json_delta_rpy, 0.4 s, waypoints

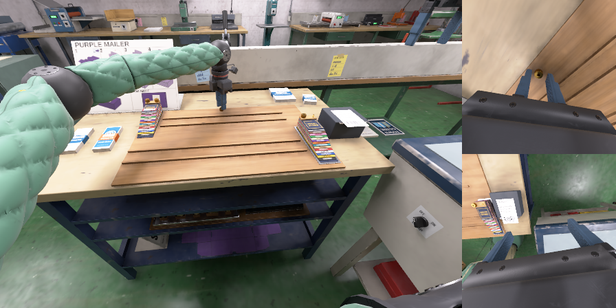R 599 -718 308, 0 0 -100, 0 -100 0, 110. L 894 -165 34, 0 0 -100, -94 -33 0, 30. Camera 143 -27 400, 74 -18 -65, -24 -97 0

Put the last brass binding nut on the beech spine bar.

{"right": {"position": {"x": 0.3, "y": 0.0, "z": 0.0}, "rotation": {"roll": 0.1, "pitch": 0.0, "yaw": 0.0}}, "left": {"position": {"x": 0.4, "y": -0.8, "z": -9.4}, "rotation": {"roll": 0.3, "pitch": -0.5, "yaw": 0.0}}}
